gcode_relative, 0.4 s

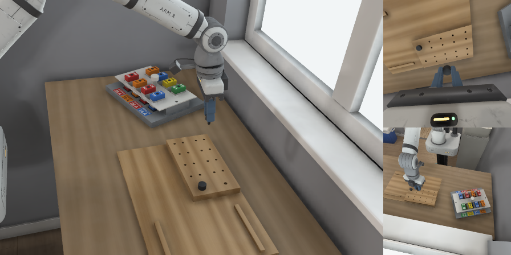R 695 3 182, 9 -2 -100, 15 99 -1, 19. Camera 309 -837 776, 31 76 -57, 94 -32 7

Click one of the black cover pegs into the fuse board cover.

G91 G1 X-16.4 Y93.7 Z-6.3 A-0.1 B-0.1 C5.3 S0.0
